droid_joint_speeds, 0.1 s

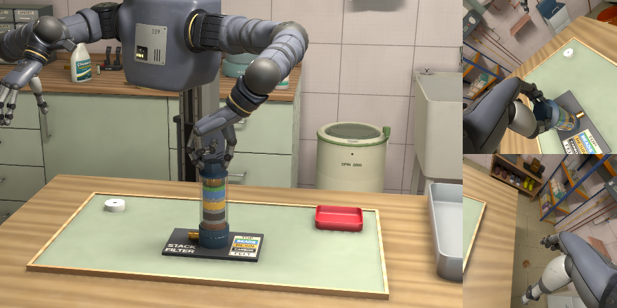R joints 81 15 -72 92 -134 94 -112, 594 7 241, 0 0 -100, 100 0 0, 96, tips 15 -12 123, 21 106 124, 4 106 125, -13 107 122, -28 104 102. L joints 105 69 -113 53 137 -81 -85, 527 538 208, 0 0 -100, -45 89 0, 31, tips 15 -23 124, 24 -68 125, 6 -69 125, -10 -40 65, -21 -39 59. Torso joints 746. Base. Camera 1604 1353 693, -77 -55 -33, -58 81 0

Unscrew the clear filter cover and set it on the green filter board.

[0.00, 0.00, 0.00, 0.00, 0.00, 0.00, 0.00, 0.00, 0.000, 0.000, 0.000, 0.000, 0.000, 0.000, 0.000, 0.000, 0.000, 0.000, 0.000, 0.000, 0.000, 0.000, 0.000, 0.00, 0.00, 0.00, 0.00, 0.00, 0.00, 0.00, 0.84, 0.006, -0.043, -0.029, -0.005, 0.026, -0.013, -0.005, 0.021, -0.013, 0.000, 0.000, -0.015, 0.000, 0.000, 0.000, 0.000, 0.000, 0.000, 0.00]
